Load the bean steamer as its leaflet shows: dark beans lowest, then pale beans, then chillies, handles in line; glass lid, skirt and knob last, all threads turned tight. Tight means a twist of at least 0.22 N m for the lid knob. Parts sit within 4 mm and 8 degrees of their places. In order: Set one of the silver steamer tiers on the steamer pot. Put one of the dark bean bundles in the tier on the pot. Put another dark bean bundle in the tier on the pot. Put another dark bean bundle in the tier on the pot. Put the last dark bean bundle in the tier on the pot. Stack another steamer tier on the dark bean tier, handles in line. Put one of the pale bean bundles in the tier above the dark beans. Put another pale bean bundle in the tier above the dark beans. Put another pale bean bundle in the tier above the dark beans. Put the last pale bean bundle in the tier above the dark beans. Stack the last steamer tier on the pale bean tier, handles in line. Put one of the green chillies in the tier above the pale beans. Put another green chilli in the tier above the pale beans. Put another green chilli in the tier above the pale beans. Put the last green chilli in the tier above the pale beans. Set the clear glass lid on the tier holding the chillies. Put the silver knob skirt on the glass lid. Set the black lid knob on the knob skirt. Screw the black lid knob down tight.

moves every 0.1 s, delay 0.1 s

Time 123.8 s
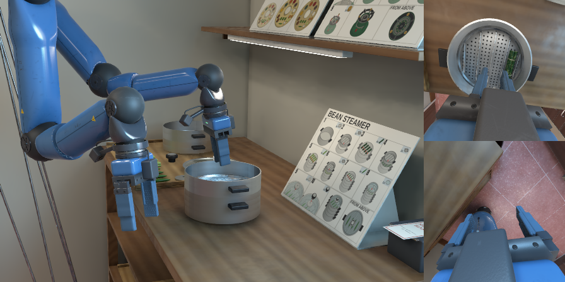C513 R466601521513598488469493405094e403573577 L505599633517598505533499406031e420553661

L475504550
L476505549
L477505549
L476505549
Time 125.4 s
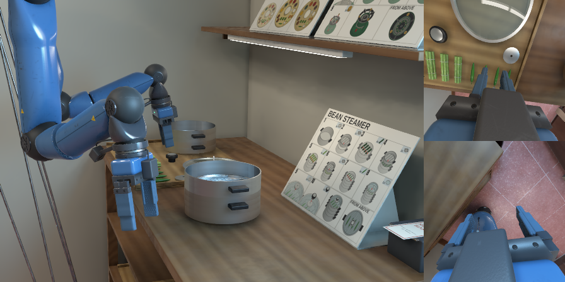C513 R466601521513598488469493405094e403573577 L462608718517599505533499406031e380571687

L477507548
L476507548
L476506548
L477506548
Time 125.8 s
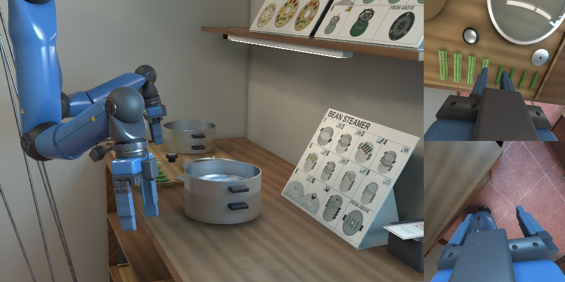C513 R466601521513598488469493405094e403573577 L453611737517599505533499406031e379571690

L477506548
L477506548
L476507548
L476506548501499500500
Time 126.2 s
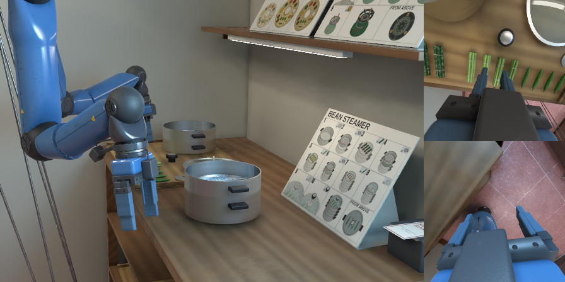C513 R466601521513598488469493405094e403573577 L441614761517598505533499406031e381570699

L477506548
L477507548
L478508545
L480510541
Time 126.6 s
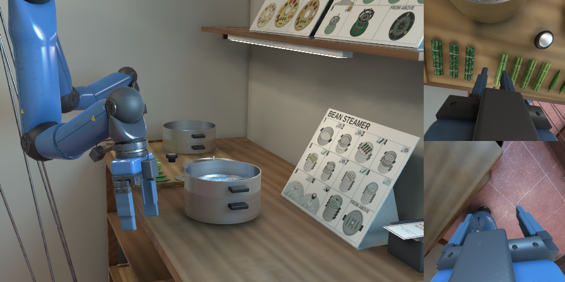C513 R466601521513598488469493405094e403573577 L430617782517598505533499406031e382566710

L485512532
L490514520
L495511510
L499504504
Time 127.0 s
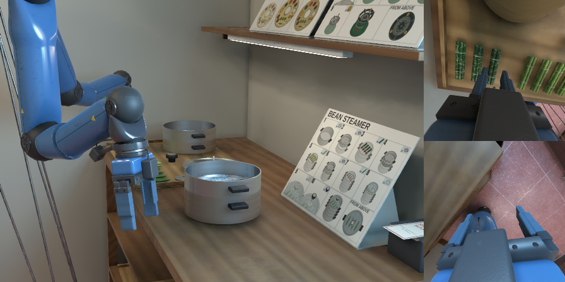C513 R466601521513598488469493405094e403573577 L424622793517598505533500406031e382564717

hold
hold
hold
hold
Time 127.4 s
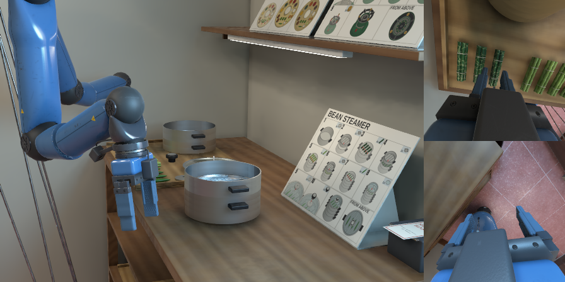C513 R466601521513598488468493405094e403573577 L424623794516598506534500406031e383563718

hold
hold
L502508498500502500500
L505517497500503500500
L504519497
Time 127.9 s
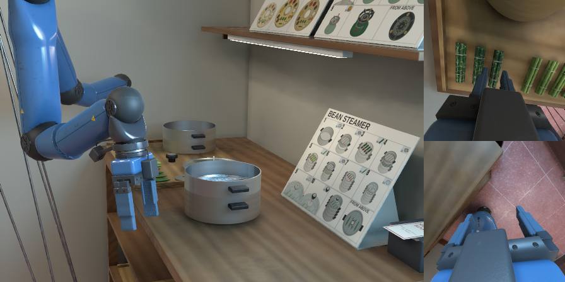C513 R466601521513598488469493405094e403573577 L425627794517598505531500405031e383563718

L502516499
L500509500
hold
hold
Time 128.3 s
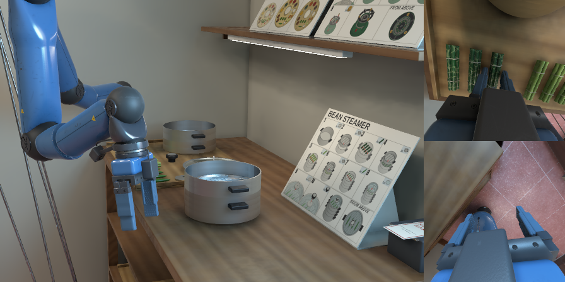C513 R466601521513598488469493405094e403573577 L425632794517598506531500405031e383563718

hold
hold
L500500500500500500490
hold
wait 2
